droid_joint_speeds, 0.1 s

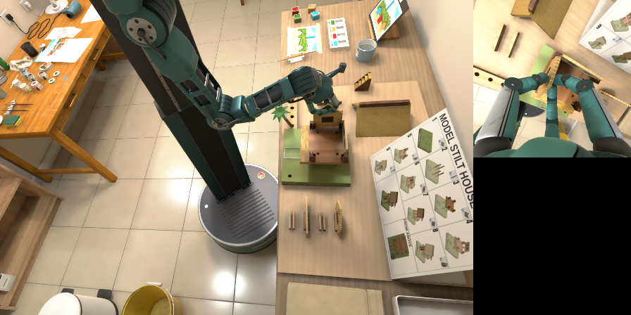R joints -58 8 112 43 -95 99, 228 390 223, 14 32 -94, 82 -57 -7, 9, tips 0 -17 153, 9 5 152, -9 5 151. Torso joints 834. Base. Camera 715 -32 975, -55 8 -83, 45 87 -20

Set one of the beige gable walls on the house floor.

[0.14, -0.01, 0.68, -0.17, -0.27, 0.66, 0.80, 0.000, -0.017, -0.001, 0.028, 0.017, 0.000, -0.028, 0.020, 0.005, 0.000, 0.000, 0.000, 0.00]
